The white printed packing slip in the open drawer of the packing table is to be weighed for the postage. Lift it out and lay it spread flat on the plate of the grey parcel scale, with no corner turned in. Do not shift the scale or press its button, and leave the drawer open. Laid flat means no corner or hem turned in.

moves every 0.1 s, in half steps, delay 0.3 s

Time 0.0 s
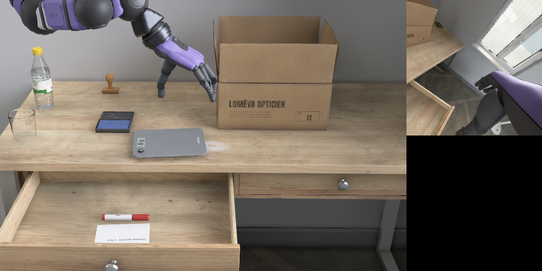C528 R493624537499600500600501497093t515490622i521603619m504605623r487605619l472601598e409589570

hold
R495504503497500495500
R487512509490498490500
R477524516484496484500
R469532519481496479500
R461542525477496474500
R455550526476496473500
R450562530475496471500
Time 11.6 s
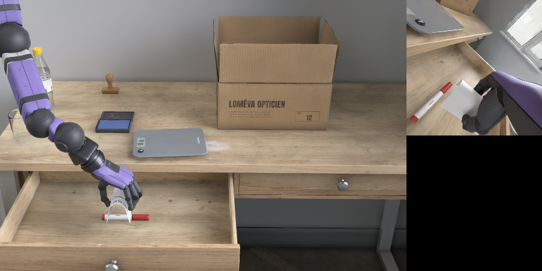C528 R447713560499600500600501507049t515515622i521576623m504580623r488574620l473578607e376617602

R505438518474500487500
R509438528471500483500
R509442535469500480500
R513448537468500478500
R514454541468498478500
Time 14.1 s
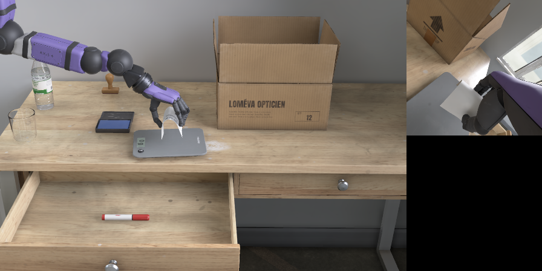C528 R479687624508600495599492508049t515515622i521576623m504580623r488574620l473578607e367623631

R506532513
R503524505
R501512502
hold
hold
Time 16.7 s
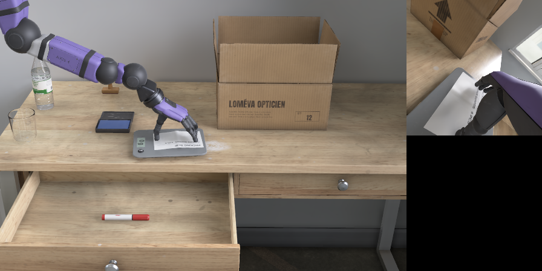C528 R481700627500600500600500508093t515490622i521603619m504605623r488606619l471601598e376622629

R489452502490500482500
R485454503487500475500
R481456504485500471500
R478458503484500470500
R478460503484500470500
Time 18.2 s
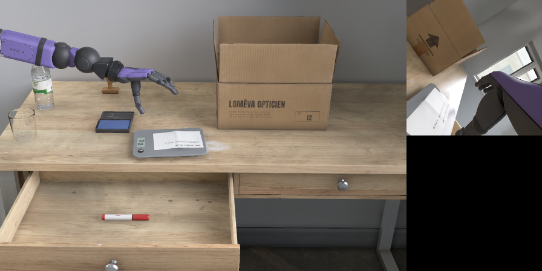C528 R467669628553581473585450515093t515490622i521603619m504605623r488606619l471601598e337621630

hold
hold
hold
hold
hold
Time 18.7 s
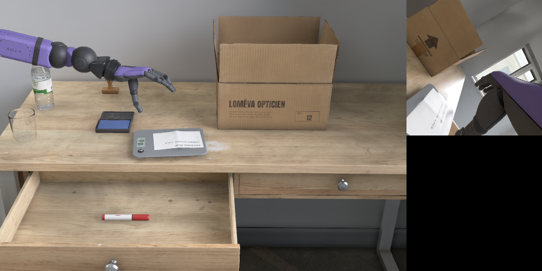C528 R467669628553580473585449515093t515490622i521603619m504605623r488606619l471601598e337621630

hold
hold
hold
hold
hold
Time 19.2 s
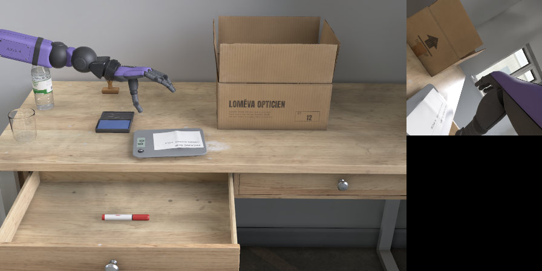C528 R467669628553580473585450515093t515490622i521603619m504605623r488606619l471601598e337621630

done
